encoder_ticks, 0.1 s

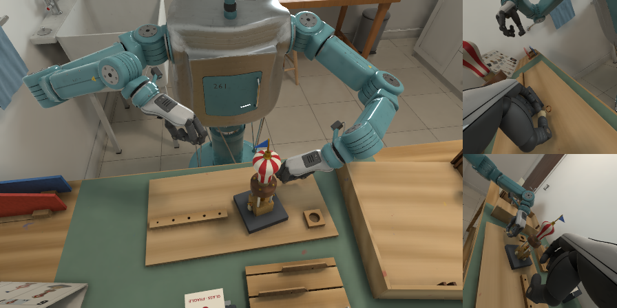R joints 94 65 -56 131 86 -61 19, 481 -152 183, 17 20 -97, 63 73 26, 13, tips 17 27 106, 17 67 108, 6 44 74. L joints 84 39 -65 90 109 -71 -42, 530 100 42, -14 -15 -98, -5 99 -14, 3, tips 18 -33 106, 18 -58 108, 6 -44 67. Torso joints 159. Base. Camera 942 -124 668, -64 10 -76, 16 99 -1
3121,2788,1409,3539,3031,1357,2259,13,17,27,106,17,67,108,6,44,74,3005,2493,1308,3072,3288,1238,1574,3,18,-33,106,18,-58,108,6,-44,67,159,0,0,2048

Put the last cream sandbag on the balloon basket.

3121,2788,1409,3539,3031,1357,2259,14,17,27,106,18,68,107,6,44,73,3000,2498,1308,3074,3277,1276,1673,1,18,-35,106,19,-55,107,6,-44,68,159,0,0,2048
